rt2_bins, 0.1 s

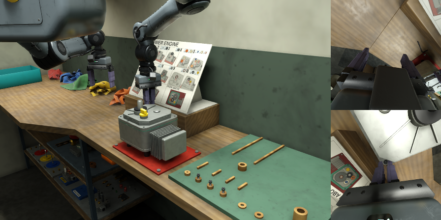R 511 -39 145, -1 0 -100, -73 69 0, 13. L 590 229 192, 0 0 -100, 0 -100 0, 94. Base. Camera -512 -499 521, 88 34 -34, 34 -94 -4

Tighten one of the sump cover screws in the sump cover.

0 129 127 128 128 128 107 236 128 128 128 128 128 128 0 128 128 128
